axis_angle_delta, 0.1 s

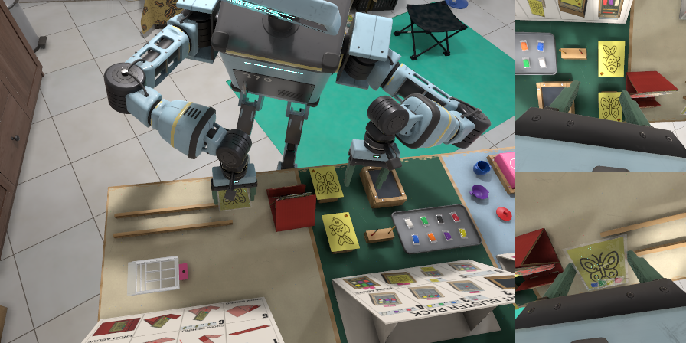R 504 -32 81, 13 4 -99, 35 -93 1, 93. L 426 303 182, 30 5 -95, 14 -99 -1, 74. Base. Camera 946 73 969, -52 -6 -85, -21 98 6

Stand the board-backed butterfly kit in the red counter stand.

right position: -1.6 2.2 1.2; rotation: 0.38 -0.92 0.06 9.0; gripper: 8.0
left position: 0.0 0.0 0.0
base: 0.0 0.0 0.0
